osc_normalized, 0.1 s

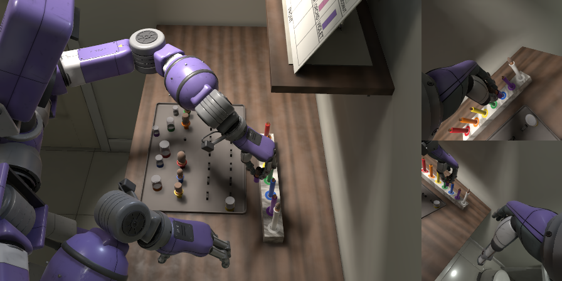R 430 -300 262, 0 -1 -100, 100 -1 0, 96, tips 15 -12 123, 21 106 124, 4 106 125, -13 107 122. L 620 -46 150, 7 0 -100, -92 39 -6, 6, tips 14 -35 124, 24 -58 126, 5 -55 125, -10 -43 56. Base. Camera 422 -679 1055, 8 64 -77, 99 -14 -1

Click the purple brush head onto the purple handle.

[0.000, 0.000, 0.000, 0.000, 0.000, 0.000, -1.00, 0.000, 0.000, 0.000, 0.000, 0.000, 0.000, 0.000, 0.000, 0.000, 0.000, 0.000, 0.000, 0.065, -0.087, 0.011, 0.000, -0.002, 0.018, 1.00, 0.004, 0.002, 0.006, -0.004, 0.012, -0.004, 0.000, 0.000, 0.000, 0.000, -0.005, -0.009, 0.000, 0.000, 0.000]
